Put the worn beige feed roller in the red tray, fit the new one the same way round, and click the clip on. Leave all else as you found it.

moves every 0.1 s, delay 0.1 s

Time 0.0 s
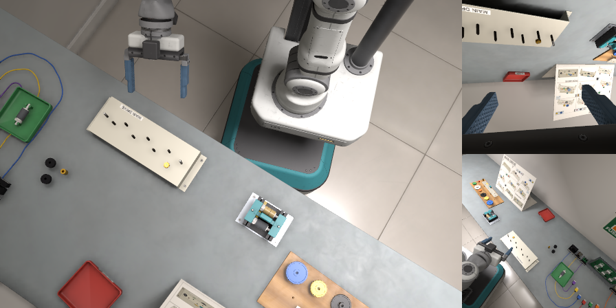C578 R461739337495561421599490486110e550674367

hold
R502502496505498502500
R504506489514495505460
R507509482522492510460
R508511479526490514460
R508511478527489517460
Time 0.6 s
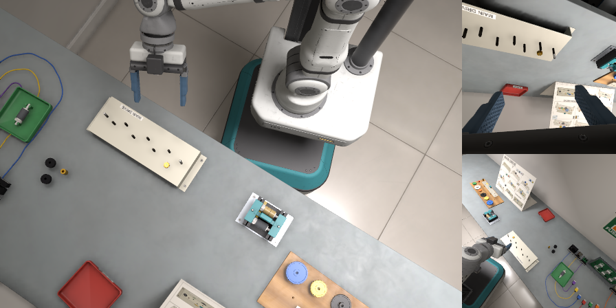C578 R463742332494576435600502493088e554674366

R507510477525488519463
R508509474522486521500
R509509472519483522500
R510508469515480522500
R512508468512478522500
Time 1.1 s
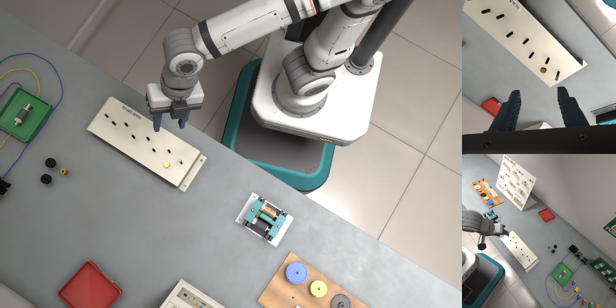C578 R467748319474591466590535525046e565675371

R516508467509475521500
R519508467508473519500
R523509467507471517500
R527509468507470515500
R532508471507469512500
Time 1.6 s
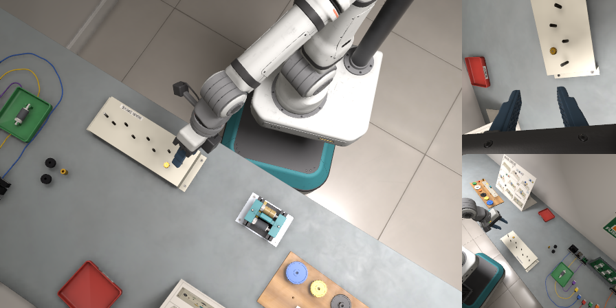C578 R476752303459584464552554567046e568676379

R535508474508469510500
R538508477509468509500
R540507481510468508500
R541507485511469509500
R542506488511469510500
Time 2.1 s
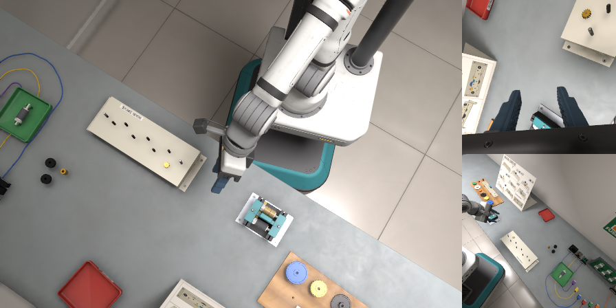C578 R495756291466583456497545589046e567677386

R542505490511470511500
R541505491510470513500
R540505491508471515500
R538506490506471517500
R535510489505471517500
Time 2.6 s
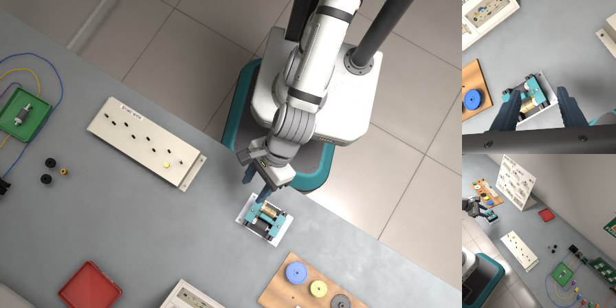C578 R516759285469583454443522579046e562679394

R532515487504472517500
R523518489504478514500
R510518492503488508500
R500514495502495503500
hold
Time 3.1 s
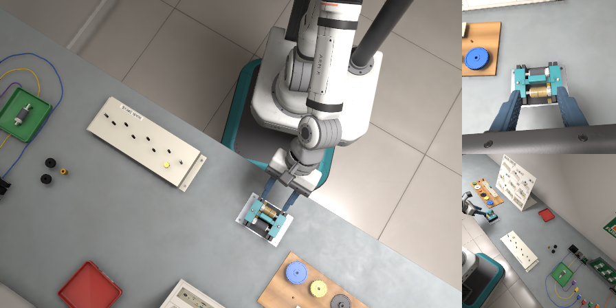C578 R527766280467579448415500553046e555678393

hold
hold
R500501499
R498506496
R496511492500501500500
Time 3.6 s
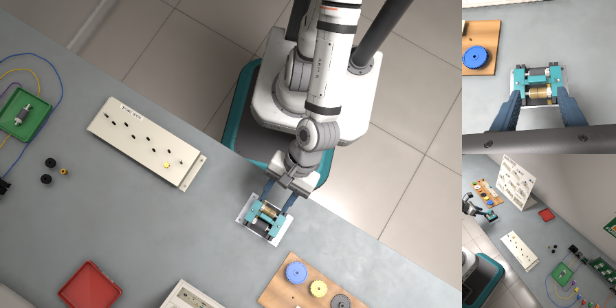C578 R526767279468579448415500553046e555677391

R493517487
R493521485
R494519487
R495513491
R496509494
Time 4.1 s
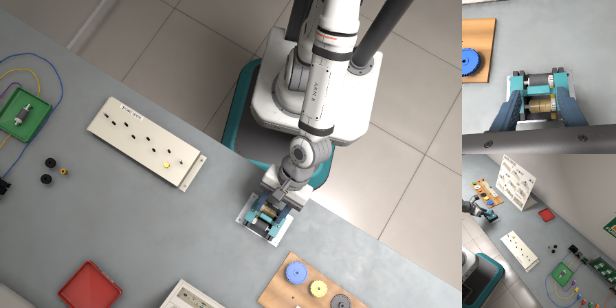C578 R523776273467579448415500553046e554675378

R497507495
R498504497
hold
hold
R500500500500501500460
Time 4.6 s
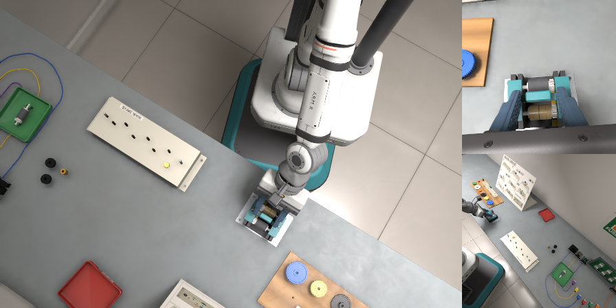C578 R522778271467579448415500553046e553674373

R500500500500501500460
R500500500500500500460
R500500500500499500463
R500500501
R500500501500500500500
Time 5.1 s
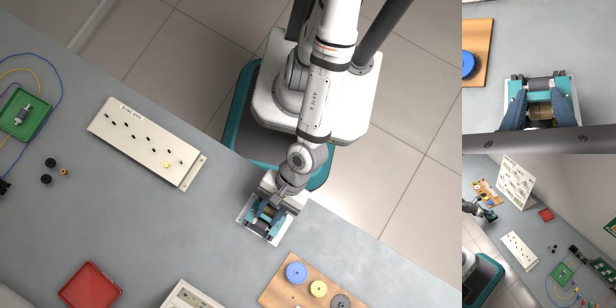C578 R522779271467579448416500554031e553674373

hold
hold
R500492501
R500484500
R503479500
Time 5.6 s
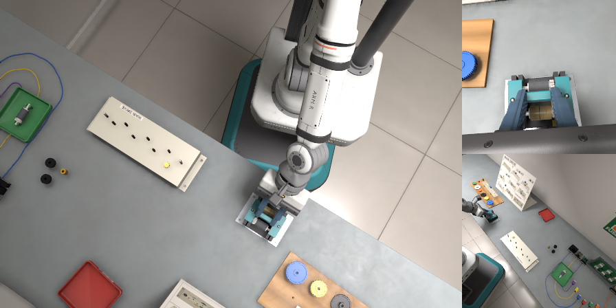C578 R522777272467579448416500554031e553675374

R507481496
R520487492
R535494486
R549499481
R555503478
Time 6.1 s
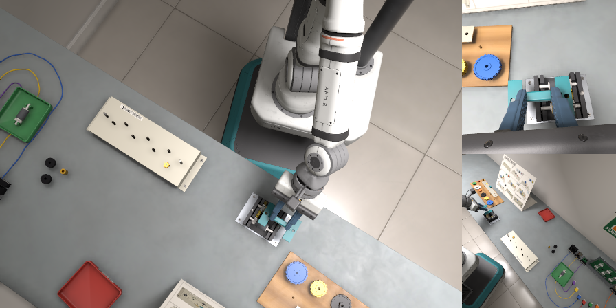C578 R532770268467579448416500554031e552675377

R551517480
R540531485
R522537492
R508533498
R500524500
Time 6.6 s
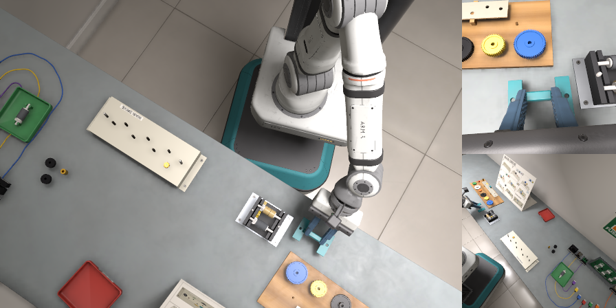C578 R552781260467579448416500554031e554675359

R499515500501500500515
R500508501
R500503501500500500500
hold
hold
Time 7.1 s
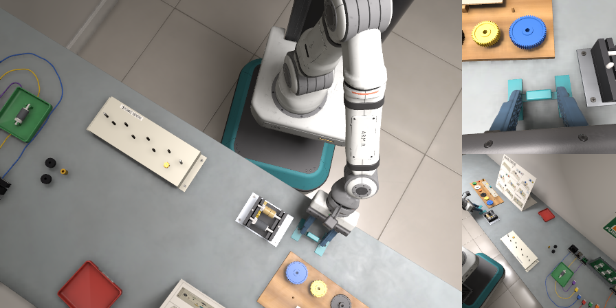C578 R552787260467579448416500554046e555675353

hold
R500491500
R500483500500500499481
R500478500500504495500
R500478501500508490500
R496480504500513484500
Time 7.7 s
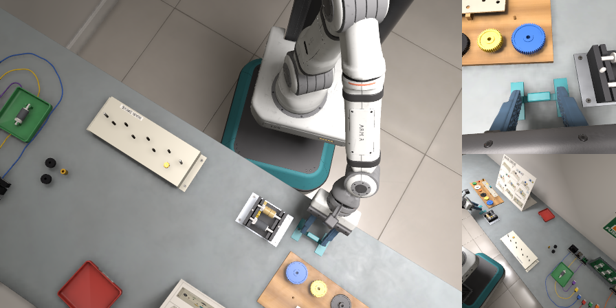C578 R552782260468580449417502556043e554675358

R490484509500516480500
R484490513500519477500
R480495516500522476500
R477498519500524477500
R476500519500525477500
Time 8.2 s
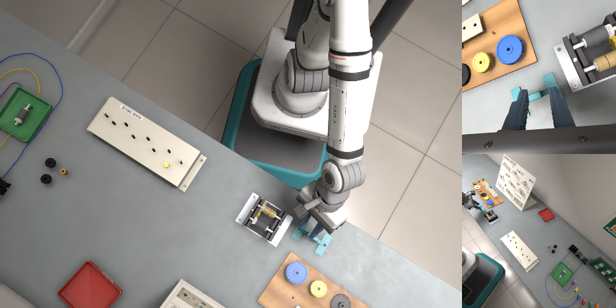C578 R546775265484588456442528577027e552674369

R476501519499526478500
R477502518498526478500
R478502517497526478500
R478502515496525477500
R478501514494525478500
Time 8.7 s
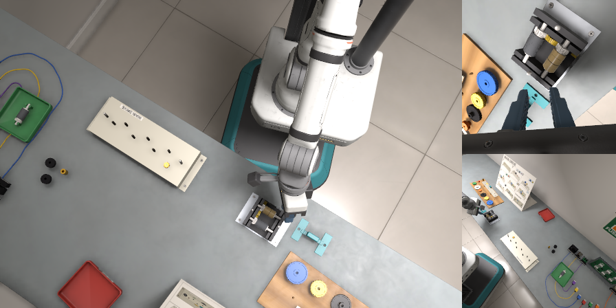C578 R534776275502590457496543590027e555675376

R479500513492524479500
R482499511492521482500
R486500508493516487500
R492500504495509493500
hold
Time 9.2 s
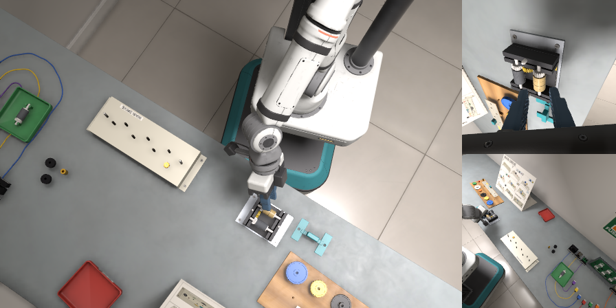C578 R525776281513581443544547577027e559675377

R500500500500501500500
hold
hold
R502507496
R504514491
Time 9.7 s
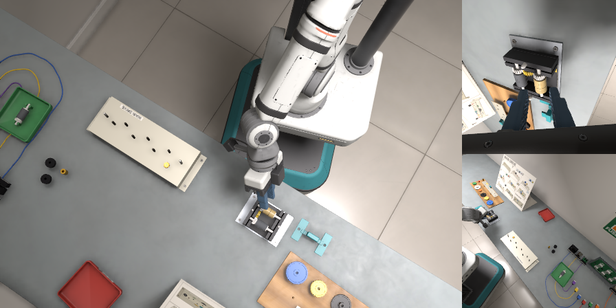C578 R524776281512580441548547574027e559675377

R505518488
R504516489
R503513492
R502509494
R501505497
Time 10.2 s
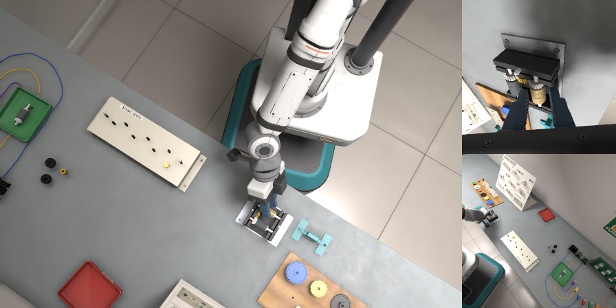C578 R526783276513580441548547574027e554674369

hold
hold
R499500500500500500473
hold
hold
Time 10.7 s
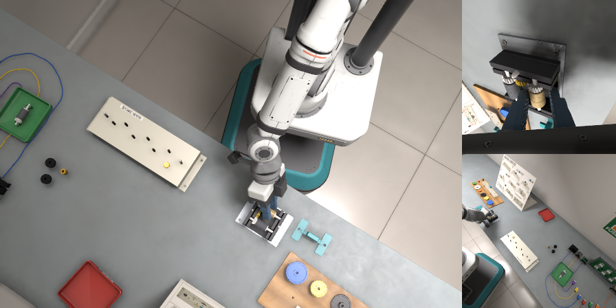C578 R526785275512580441547547574023e553674368

hold
hold
hold
R501493500
R501486500
R500478500499501501500
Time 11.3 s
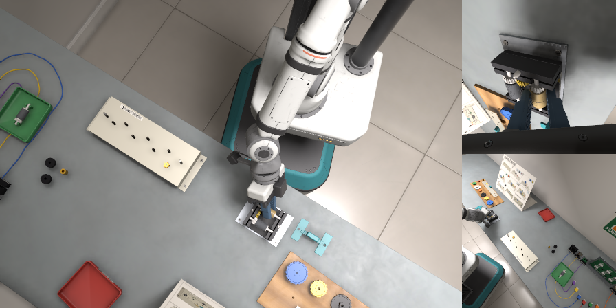C578 R526784275513580441548547574019e553674368

R497474499499503503500
R487469495500507505500
R474466490501511507500
R458474483503516508500
R446485479504520507500
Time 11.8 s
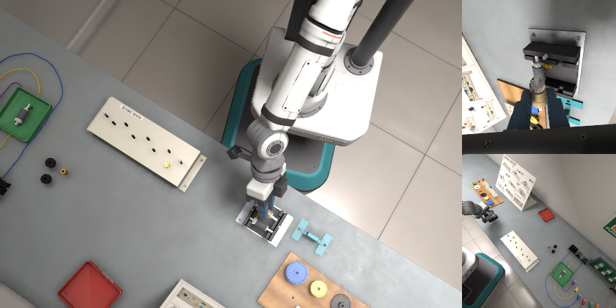C578 R521770273502580441551550570019e558675377

R439493475502522506500
R436495475499523506500
R436495474495522505500
R436495474493520503500
R436495474493518501500
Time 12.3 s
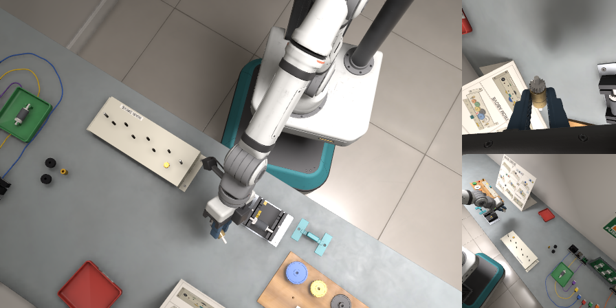C578 R491764261473580446568555548019e549674362

R437496475493517499500
R437497475494516496500
R438497475496515494500
R439497475497513492500
R441498475498512490500
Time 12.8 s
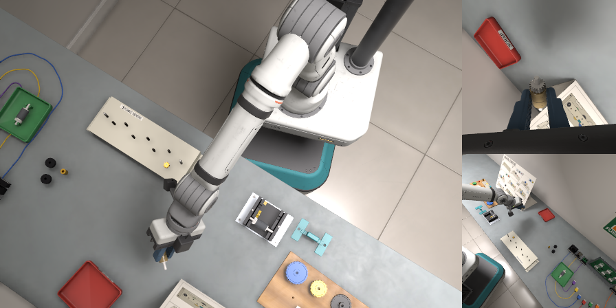C578 R459762248461576449581555521019e534678343

R442499476498511490500
R444499477498510491500
R448503478499509493500
R451509479499510494500
R462521482501510494500
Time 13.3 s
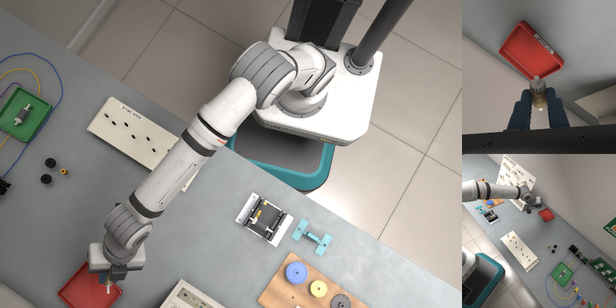C578 R430761236465581454591541503019e513691326

R473529488502509495500
R486529493502505497500
R494522496501502499500
R499511498
hold
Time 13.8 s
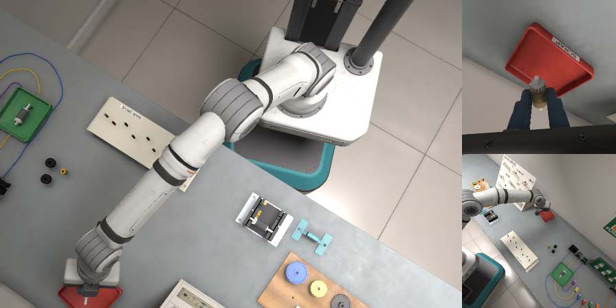C578 R417773229466585460594534493019e502704316

hold
hold
hold
R499509500
R498518499
R496526497
